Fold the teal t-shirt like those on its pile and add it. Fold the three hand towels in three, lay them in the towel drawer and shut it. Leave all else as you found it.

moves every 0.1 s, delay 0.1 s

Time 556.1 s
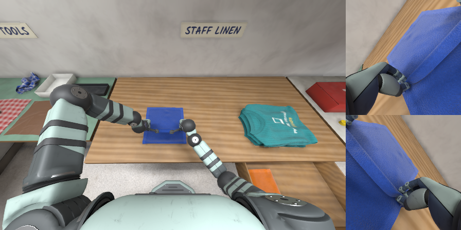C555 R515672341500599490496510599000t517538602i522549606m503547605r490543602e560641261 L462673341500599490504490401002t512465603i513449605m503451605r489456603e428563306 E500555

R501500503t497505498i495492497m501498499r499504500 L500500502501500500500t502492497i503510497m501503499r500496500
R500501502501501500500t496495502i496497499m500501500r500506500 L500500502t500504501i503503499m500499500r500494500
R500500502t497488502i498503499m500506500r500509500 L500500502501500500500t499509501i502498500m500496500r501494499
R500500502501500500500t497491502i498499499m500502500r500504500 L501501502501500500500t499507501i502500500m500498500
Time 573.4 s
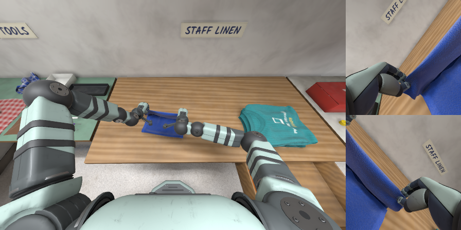C555 R513653353505594534515465593001t513538601i515552605m503550605r489546603e581610293 L460653363505594534485534407001t514465603i516450605m503452604r489457602e420556302 E500555

R498512486501500500500 L498513487501500500500
R498513486 L498513487501500499500e497514501
R498512487501500500500 L498513487
R498512486501500500500 L497512487502500500500
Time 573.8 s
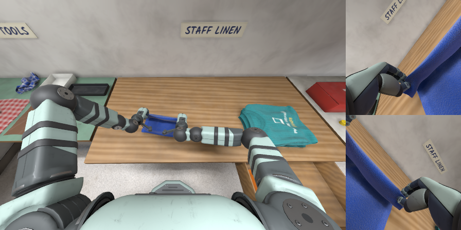C555 R512659347505593536515464592001t513538601i515552605m503550605r489546603e580606296 L459659357506593535486536408001t514465603i516450605m503452604r489457602e419561303 E500555

R499512487501500499500 L498512487
R499512489 L499512489500500500500
R499512491499500500500 L499511491499500500500
R500512492 L499511492499500500500
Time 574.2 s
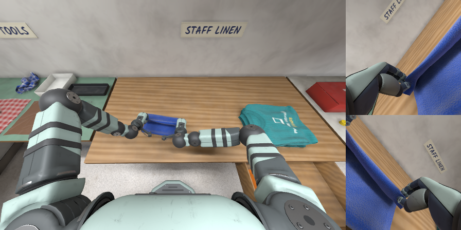C555 R512663343506593537514463592001t513538601i515552605m503550605r489546603e578605297 L458664353506593536486537408001t514465603i516450605m503452604r489457602e421565304 E500555

R500511492498500501500 L499511492499500500500
R499511492 L499511493499500501500
R499511492499500500500 L499511493498500501500
R500506495499500500500 L500506495499500500500
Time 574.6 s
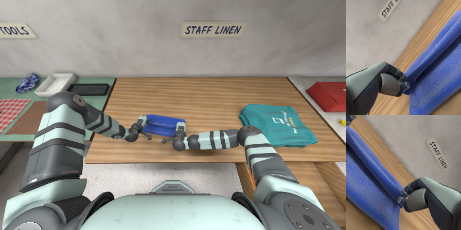C555 R511669340505594535514465593001t513538601i515552605m503550605r489546603e577606297 L458669350505594534485535407001t514465603i516450605m503452604r489457602e422568304 E500555

hold
hold
hold
R500500498498500500500t502517492i502483494 L500500498498500500500t501482492i500515495m500506498
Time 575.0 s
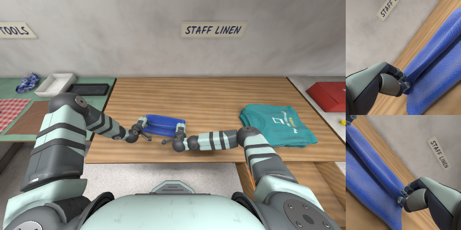C555 R511670339505594534515466593001t513538601i515552605m503550605r489546603e576607297 L458670349505594534486534407001t514465603i516450605m503452604r489457602e422569304 E500555

R500500498496500501500t502516492i502484494m500494497 L500500497495500501500t501485493i501513495m500505498
R500500497495500501500t501511496i501487496m500495498r500501499 L499500497494500501500t500490496i501510497m500504499r500498500
R500499497495500501500t499499501i499495499m500499500r500504499 L500499497495500501500t499499500i501504499m501501500r500495500
R500499497494500501500t498490503i499500500m500503501r500506500 L500499497495500501500t498507501i500498499m500496500r500491500
